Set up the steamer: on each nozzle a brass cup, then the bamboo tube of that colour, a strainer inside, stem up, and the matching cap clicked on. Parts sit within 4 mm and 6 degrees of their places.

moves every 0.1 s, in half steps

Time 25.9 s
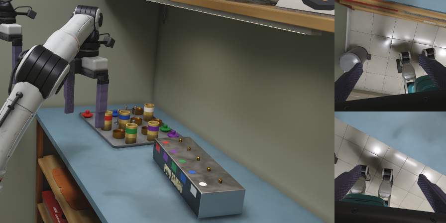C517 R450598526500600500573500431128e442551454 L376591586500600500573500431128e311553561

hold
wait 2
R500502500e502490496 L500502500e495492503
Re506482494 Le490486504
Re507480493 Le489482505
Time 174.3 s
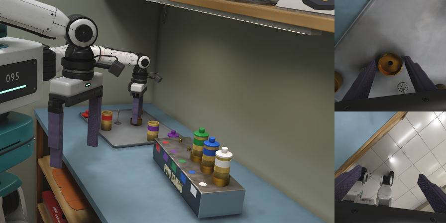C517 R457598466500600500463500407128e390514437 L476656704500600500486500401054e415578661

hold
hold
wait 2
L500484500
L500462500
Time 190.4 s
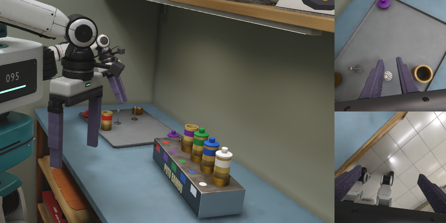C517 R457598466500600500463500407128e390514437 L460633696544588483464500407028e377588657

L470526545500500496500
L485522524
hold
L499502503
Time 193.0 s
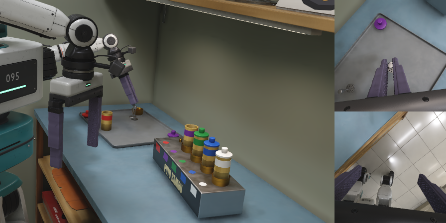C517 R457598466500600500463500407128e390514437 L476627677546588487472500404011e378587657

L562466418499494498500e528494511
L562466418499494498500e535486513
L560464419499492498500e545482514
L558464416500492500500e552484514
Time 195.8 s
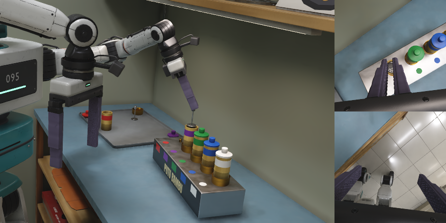C517 R457598466500600500463500407128e390514437 L529602590548588498497500400011e453572645

L500528500
L500534500
L500538500
L500540500
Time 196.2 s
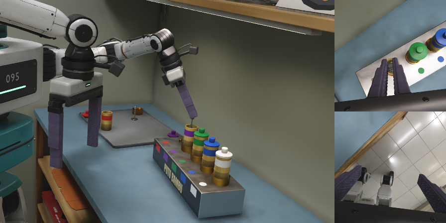C517 R457598466500600500463500407128e390514437 L529610590548588498497500400011e452573646

L500536500
L500528500
L500518500
L500510500
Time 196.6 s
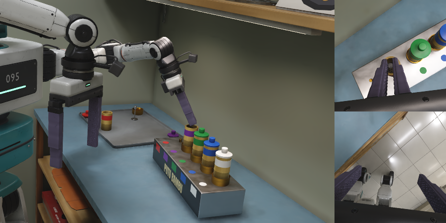C517 R457598466500600500463500407128e390514437 L529615590548588498496500400011e450575647

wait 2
L500500500
hold
L500500500502500499512
hold
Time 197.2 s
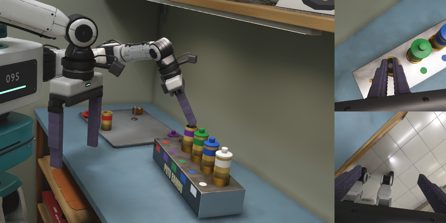C517 R457598466500600500463500407128e390514437 L529616590548588499497500400012e450575647

L499500498500500500500
hold
L498498501
L499484506
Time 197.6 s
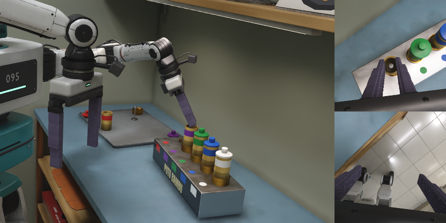C517 R457598466500600500463500407128e390514437 L529615590548588499496500400023e450575647

L499470513499500503500
L495466534500500507500
L490476556499502510510
L490504573500502512500
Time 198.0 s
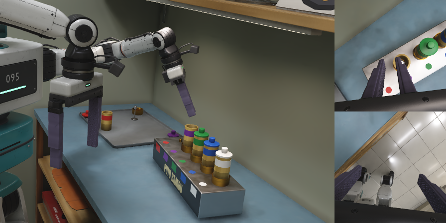C517 R457598466500600500463500407128e390514437 L528609599543590498496499400023e448574649

L488532581501502513500
L487550587501502516500
L486554590501502516500
L485554592501502516500
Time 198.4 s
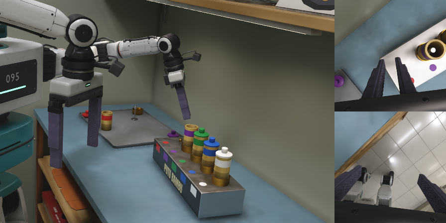C517 R457598466500600500463500407128e390514437 L525620618532595498494500400023e440575653

L485550595501502516500
L485548595504504517500
L485548595504504517500
L485548595502502518500
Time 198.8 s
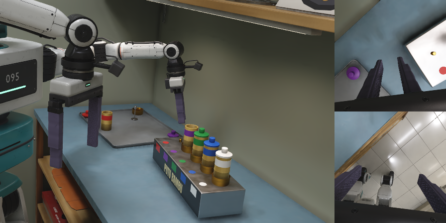C517 R457598466500600500463500407128e390514437 L522631639520598498491500400033e436575655

L485546595501502516500
L485548595502502515500
L485548595502502515500
L486544590502502515500
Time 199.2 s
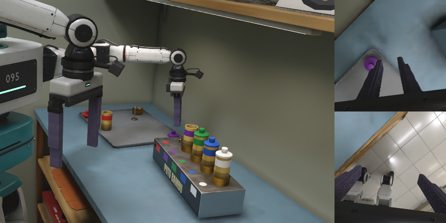C517 R457598466500600500463500407128e390514437 L519641660508600498490499401033e438576654

L487540580504502514500
L490530563505502511500
L493520545503502508500
L498510523
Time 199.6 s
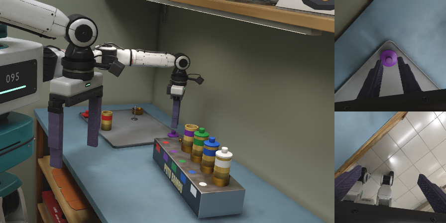C517 R457598466500600500463500407128e390514437 L517647672500600499488499401033e445578651

hold
L500500500
hold
L500502500
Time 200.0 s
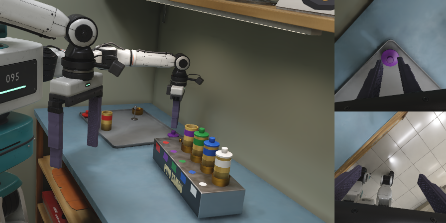C517 R457598466500600500463500407128e390514437 L517647672500600500488500401033e445578650

L500516500
L500532500
L500534500
L500528500500500500467e503498501
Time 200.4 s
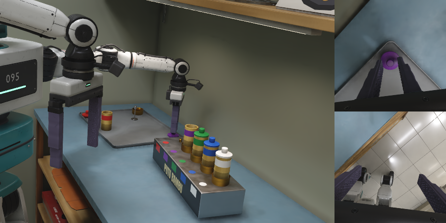C517 R457598466500600500463500407128e390514437 L517653672500600500488500401033e445579650

L500516500
L502506499
hold
hold
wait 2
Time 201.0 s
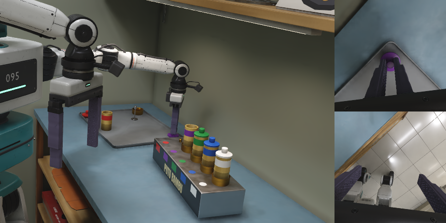C517 R457598466500600500463500407128e390514437 L517654672500600500488500401016e446578650

L501484497
L502466492
L505450471
L508444445
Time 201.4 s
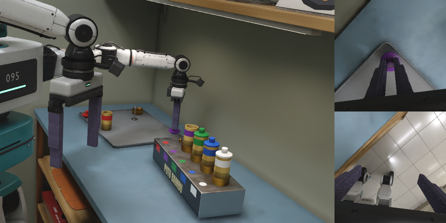C517 R457598466500600500463500407128e390514437 L518646668500600500488500401016e445577651

L511442424
L511444413
L512446407
L515444408
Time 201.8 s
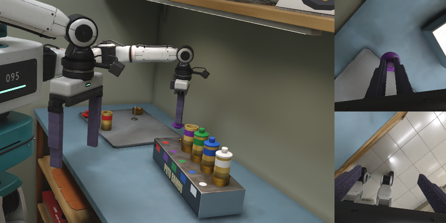C517 R457598466500600500463500407128e390514437 L520634649500600500488501401016e445576651

L515444408
L514446406
L514446406e533488474
L513446409e536484470
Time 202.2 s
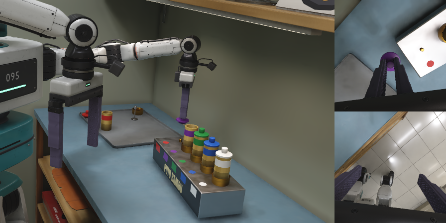C517 R457598466500600500463500407128e390513437 L523622628500600500488500401016e451574646

L513444409e542484466
L515444408e545484459
L514446406e545482455
L514452406e544482450
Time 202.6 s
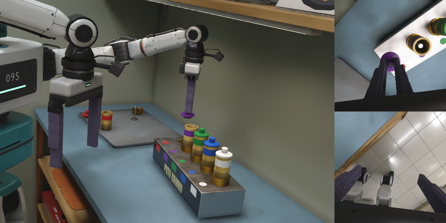C517 R457599466500600500463500407128e390514437 L526610608500600500488500401016e460570638

L513468409e539484454
L513488413e533486458
L509508433e523496469
L507518455
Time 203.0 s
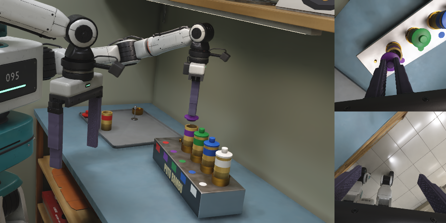C517 R457599466500600500463500407128e390513437 L528608591500600500488500401016e468568628

L505512478
hold
hold
hold
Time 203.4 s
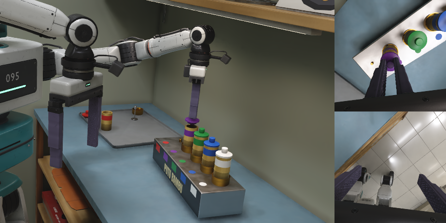C517 R457598466500600500463500407128e390514437 L528609590500600500488500401016e469568627

L500506500
L500514500
L501518502
L501518502
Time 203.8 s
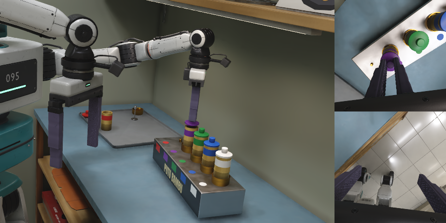C517 R457598466500600500463500407128e390514437 L528612590500600500488500401016e468569628

L500516500
L500514500
L500516500
L500520500
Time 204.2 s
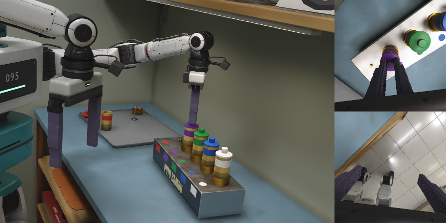C517 R457598466500600500463500407128e390514437 L528614590501600500488500401016e468570628

L500530500
L500536500
L498534501
hold
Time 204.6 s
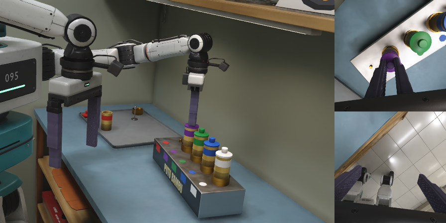C517 R457598466500600500463500407128e390514437 L528615590502600500488500401017e468571629

hold
L500514500
L500504500500500504512
L498500501
hold
